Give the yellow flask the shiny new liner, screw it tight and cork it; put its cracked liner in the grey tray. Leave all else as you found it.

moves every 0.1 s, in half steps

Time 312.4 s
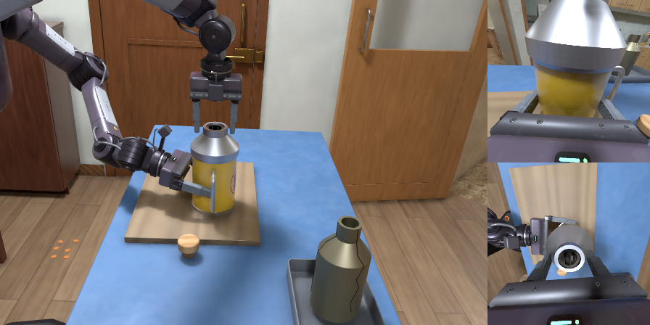C527 R484596483500600500599500514069e435504427 L488629483596521483483500401102e389588558

R499500498500400500500e500506504
R496500497500410500500
R496498497500424500500
R496498497500454500500
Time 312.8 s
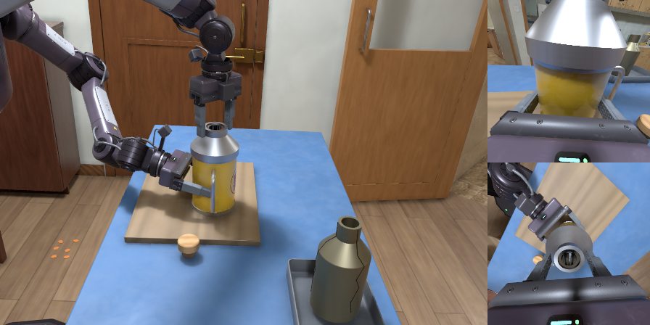C527 R484596483500600500572500569069e434502428 L488629483596521483483500401102e389588558

hold
hold
R498498496
R498498496500500500460
R498498496500500500460
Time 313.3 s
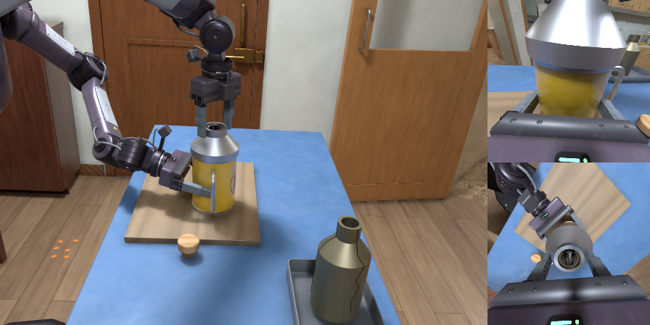C527 R484596483500600500570500571069e433502428 L488629483596521483483500401102e389588558

R497498499502500499460
hold
R496498497500502500460
R496498497500502500490
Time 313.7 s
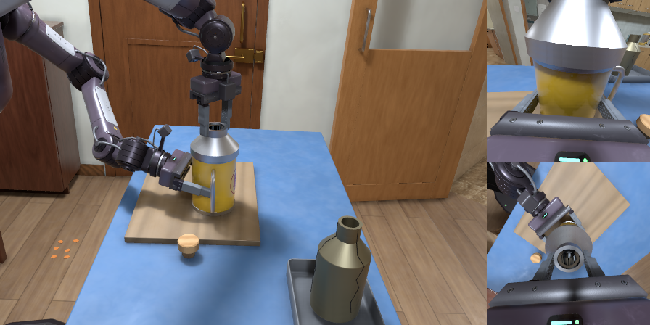C527 R485596483500600500570500571054e433502428 L488629483596521483483500402102e389588558

R496498497500506500490
R496498497500538500490
R496498497500572500500
R498498496500590500500
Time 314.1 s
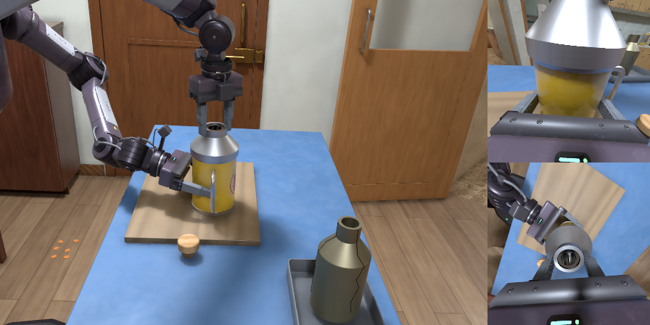C527 R484596483500600500588500548054e435504427 L487629483596521483483500402102e389588558

R499498498500600500500
R499498498500602500500
R497500499500602500500
R496500497500602500500
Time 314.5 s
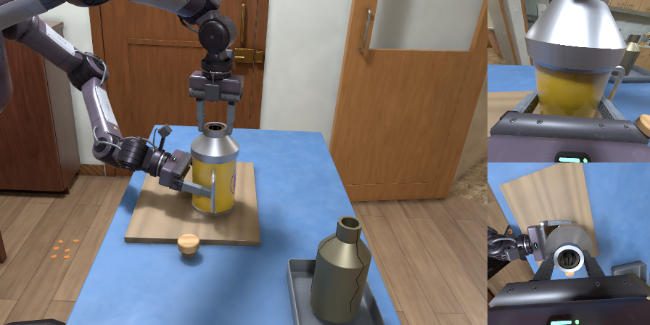C527 R485597483500600500596500473054e438509426 L488629483596521483483500402102e389588558

R496500497500602500500e506518503
R498500496500602500500e501506506
R496500497500602500500e498500508
R496500497500602500500
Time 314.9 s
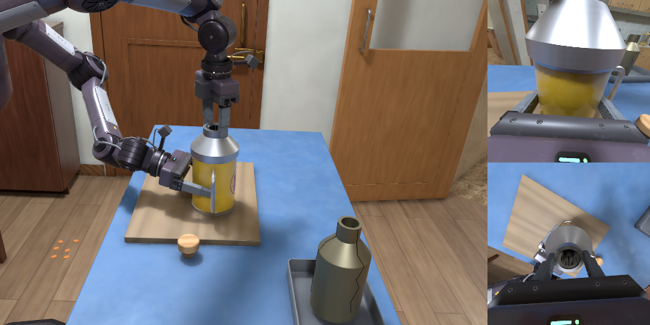C527 R485597483500600500548500413054e438510425 L488629483596521483483500402102e389588558

R497500499500602500500e501510506
R499500498501602502500e498500508
R496500497500602500500e498500508
R496500497500602500500e500504504
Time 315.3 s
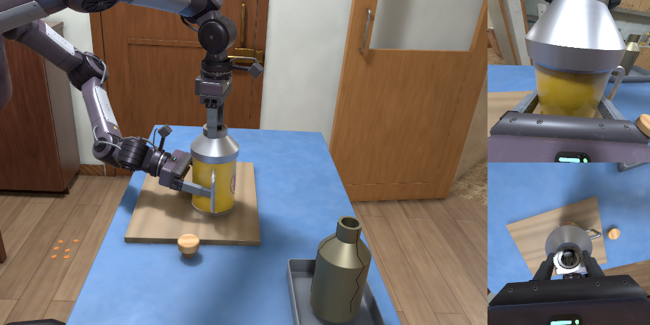C527 R485597483500600500472500404054e438511425 L488629483596521483483500402102e389588558

R498500496500602500500e500506504
R497500499500602500500e499504507
R496500497500602500500e500506504
R498500496500604500500e502508504
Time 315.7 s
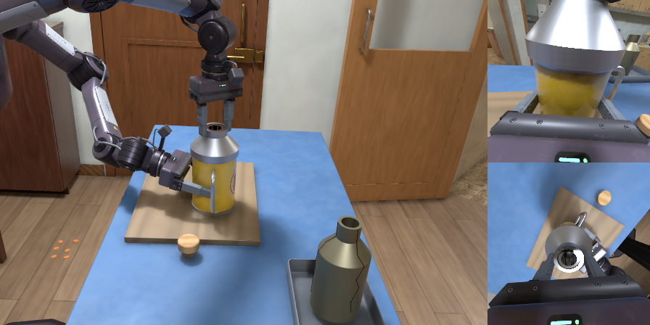C527 R485597483500600500413500451054e438511425 L488629483596521483483500402102e389588558

R498500496500604500500e500504504
R498500496500602500500e498502505
R497500499500602500500e498504505
R497500499500604500500e500506504
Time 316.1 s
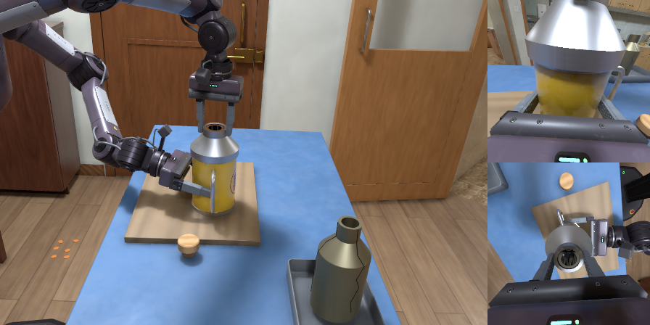C527 R485597483500600500404500528054e438511425 L488629483596521483483500402102e389588558

R498500496500602500500e500504504
R498500496500602500500e502508504
R497500499500600500500e502510504
R497500499500592500500
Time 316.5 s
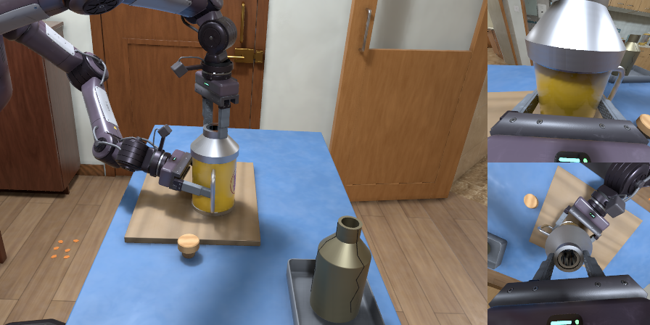C527 R485597483500600500452500588054e439512425 L488629483596521483483500402102e389588558

R496500497500576500500
R498500496500544500500
R498498496500514500500
hold
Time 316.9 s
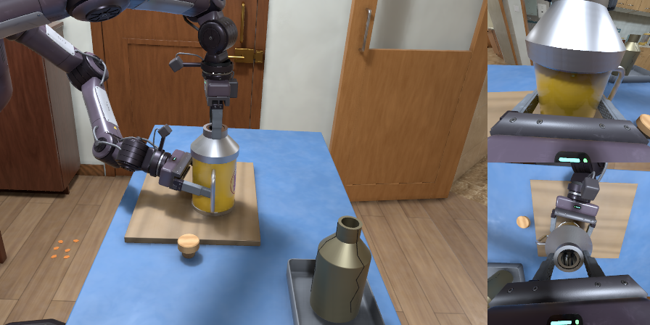C527 R485597483500600500486500599054e440514425 L488629483596521483483500402102e389588558

hold
R496498497500500500514
hold
hold
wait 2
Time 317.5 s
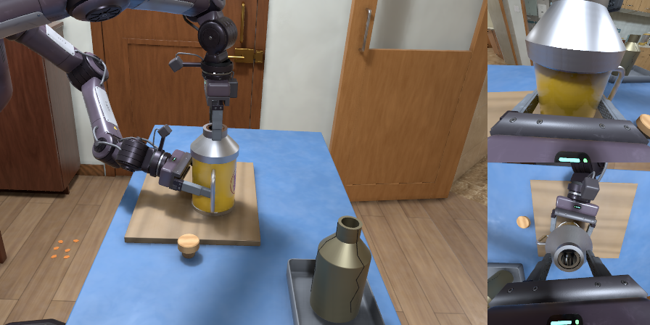C527 R485597483500600500486500599068e440514424 L488629483596521483483500402102e389588558

R497500499
R497500499500480500500e495494507
R496500497500442500500
R496498497500414500500
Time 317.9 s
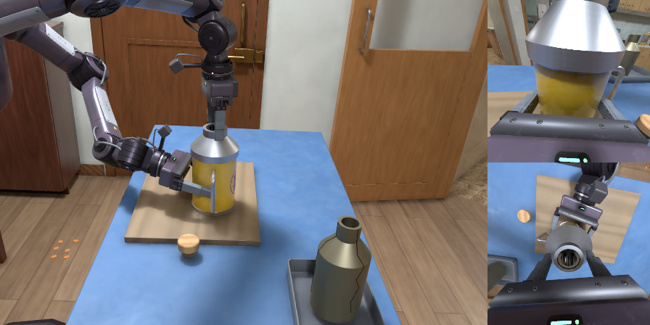C527 R485597483500600500466500594068e439512425 L488629483596521483483500401102e389588558

R496498497502400499500
R498498496502396499500e488476511
R498498496500396500500
R497498499499394498500
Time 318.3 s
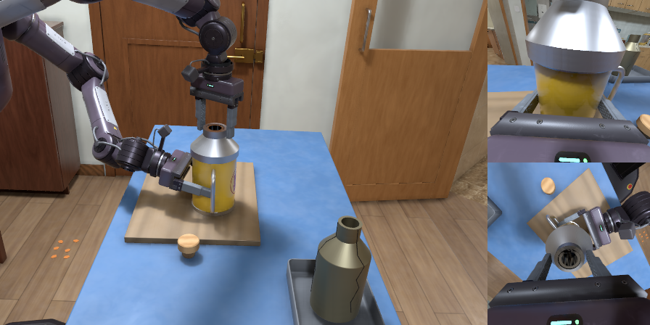C527 R485597483500600500409500542068e436507426 L488629483596521483483500401102e389588558

R497500499500394500500e492492511
R498498496500394500500e498502505
R498498496502396499500e502506504
R497498499502396499500e501504506
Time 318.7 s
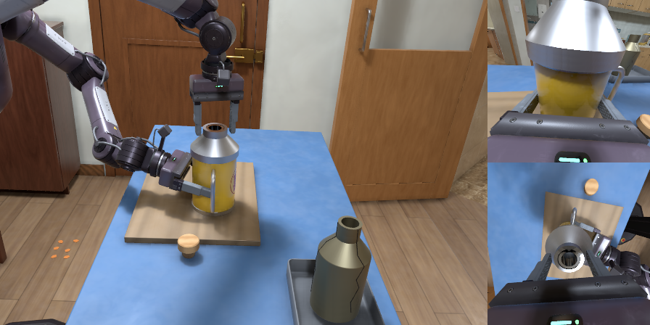C527 R485597483500600500407500463068e435505427 L488629483596521483483500401102e389588558

R496498497500394500500e499502507
R496498497500394500500e501506506
R497500499500396500500e498504505
R499500498500394500500e499504507
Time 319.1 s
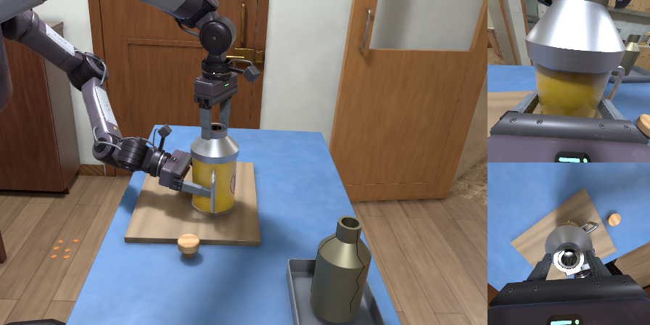C527 R485597483499600500463500407068e435505427 L488629483596521483483500401102e389588558

R496498497501394497500e502504504
R496498497502394499500e502504504
R498498496500396500500e501506506
R499498498500396500500e499506507
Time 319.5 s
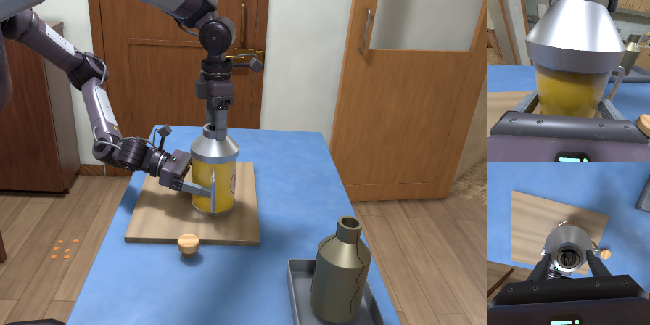C527 R485597483500600500542500409068e435505427 L488629483596521483483500401102e389588558

R497500499500394500500e501508506
R497498499500394500500e500504504
R496498497500394500500e500504504
R496498497500394500500e500504504
